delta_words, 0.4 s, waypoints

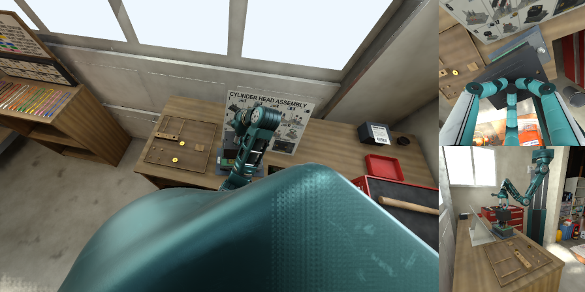R 89 596 363, -4 100 5, 46 6 -88, 18, tips 0 -18 153, 14 8 152, -15 9 152. Base. Head -39 61. Camera 1710, 0 88 48, 100 0 0

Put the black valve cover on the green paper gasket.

R left 1 down 46 near 1 tipaway 1 cw 1 tipright 1 close 14t500514494i485491492m516489491 B500500500 E503500
